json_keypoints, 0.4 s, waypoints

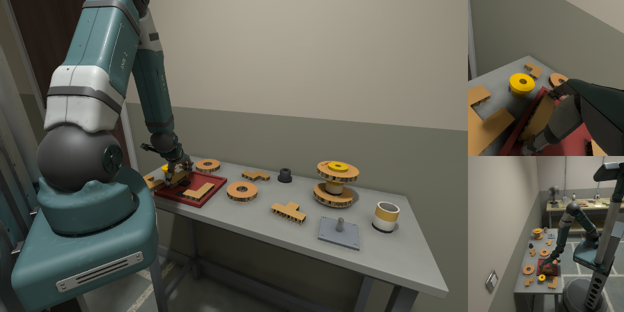R 297 362 35, -13 21 -97, 82 58 2, 96, tips 16 -12 123, 21 103 125, 4 102 125. Base. Camera 113 -414 439, 45 81 -38, 87 -49 -1
{"arm": {"points": [312.5, 336.6, 151.7, 249.4, 328.6, 34.6, 344.1, 395.5, 36.4], "thumb": [16.1, -12.2, 122.7], "index": [20.8, 102.8, 125.0], "middle": [4.3, 101.8, 125.4]}, "base": [0.0, 0.0, 0.000]}

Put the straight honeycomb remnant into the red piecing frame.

{"arm": {"points": [312.1, 336.4, 146.4, 253.9, 331.7, 29.3, 339.3, 392.0, 31.1], "thumb": [14.2, 2.9, 124.4], "index": [20.7, 85.2, 128.8], "middle": [3.9, 90.5, 125.6]}}
